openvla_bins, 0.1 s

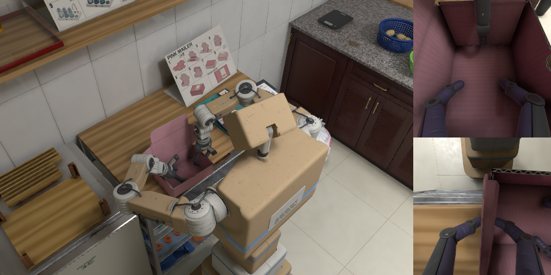R -18 110 1858, -1 67 74, -77 46 -43, 20, tips 0 -7 144, 0 29 145. L -120 172 1812, 47 24 85, 63 58 -51, 67, tips 0 42 146, 0 -42 146. Base. Camera 1484, 0 -67 -75

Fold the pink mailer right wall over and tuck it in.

128 128 128 128 128 128 0 128 130 128 128 128 128 128 128 128 128 128 128 160 128 128 128 128 128 128 128 128 128
